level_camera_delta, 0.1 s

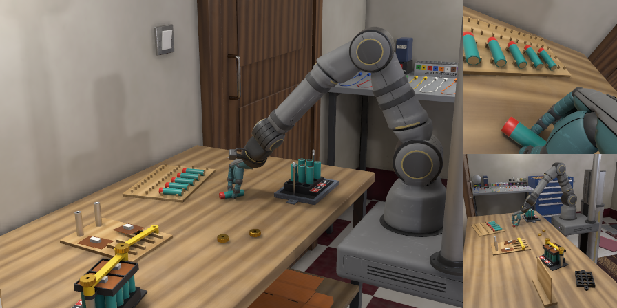R -12 558 1424, -24 97 -8, -32 0 95, 10, tips 13 23 105, 13 52 106, 5 38 53. Base. Camera 573, -1 30 95, 100 3 0

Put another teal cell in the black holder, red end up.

R499499500503500491505t500495500i499506500m500500501 B500500500
